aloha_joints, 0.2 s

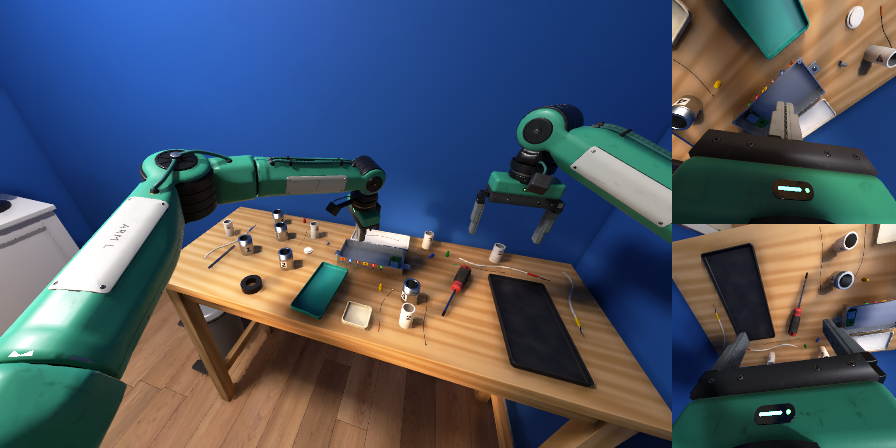R joints 94 30 -71 79 89 -111 50, 668 -183 237, 0 0 -100, 0 100 0, 110. L joints 104 23 -107 75 94 -77 -2, 738 137 114, 20 6 -98, 78 59 19, 1. Torso joints 524. Camera 142 26 536, 81 25 -53, 29 -96 0
[1.807, 0.402, -1.869, 1.307, 1.639, -1.350, -0.039, 0.01, 1.638, 0.521, -1.237, 1.383, 1.557, -1.942, 0.869, 1.00, 0.524]

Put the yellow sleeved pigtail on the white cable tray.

[1.780, 0.370, -1.857, 1.201, 1.611, -1.317, -0.269, 0.00, 1.638, 0.521, -1.237, 1.383, 1.557, -1.942, 0.869, 1.00, 0.524]
